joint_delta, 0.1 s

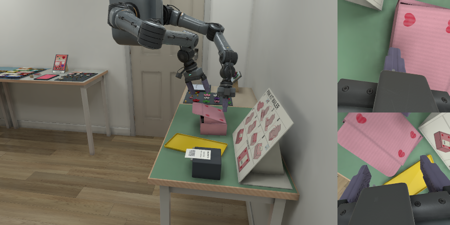R joints 78 36 -97 122 -72 -35 98, 417 -93 218, 35 14 -93, 91 -31 29, 94. L joints 74 14 -105 71 -47 -2 77, 535 -10 104, 9 -34 -93, -93 -36 4, 0. Torso joints 649. Base. Camera 846 -1294 605, -42 83 -37, 89 45 -1

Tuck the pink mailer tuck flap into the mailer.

R533501513494496515555501 L502455482438480487501500
